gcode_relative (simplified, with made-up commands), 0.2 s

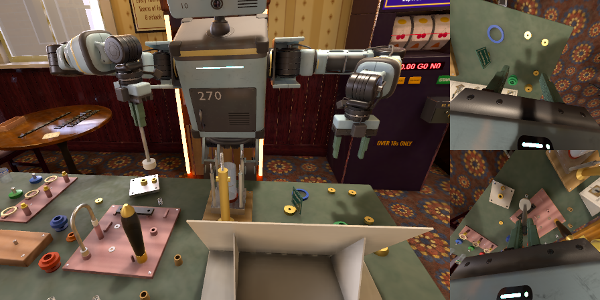R 386 -220 1083, 0 -1 -100, 49 87 0, 11. L 345 420 962, 0 0 -100, 1 100 0, 64. Base. Camera 1042 137 1346, -87 -13 -47, -12 99 -5

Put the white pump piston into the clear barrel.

T1 G91 G1 X6.3 Y50.0 Z17.9 A0.1 B-0.1 C5.5 S0.2
